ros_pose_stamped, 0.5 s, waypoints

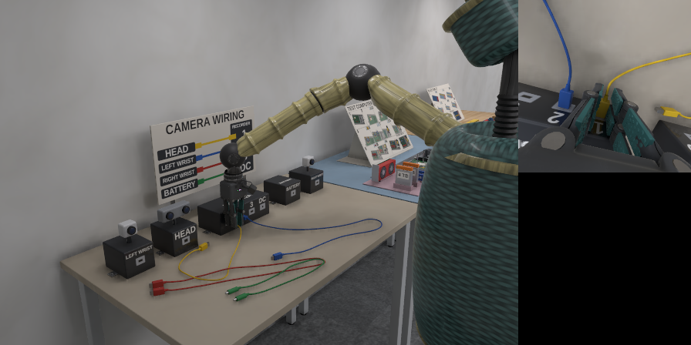R 851 -54 875, 2 1 -100, 5 100 1, 17. Base. Camera -121 969 1485, 61 -73 -30, -77 -63 -3
pose: {position: {x: 0.8509, y: -0.0545, z: 0.8755}, orientation: {x: 0.023, y: 1.000, z: 0.004, w: 0.012}}
gripper: {position: 0.0170}
base: {forward: 0.0000, left: 0.0000, turn_left: 0.000}

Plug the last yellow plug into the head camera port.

pose: {position: {x: 0.8486, y: -0.0536, z: 0.8759}, orientation: {x: 0.024, y: 1.000, z: 0.005, w: 0.007}}
gripper: {position: 0.0311}
base: {forward: -0.0002, left: 0.0000, turn_left: -0.001}
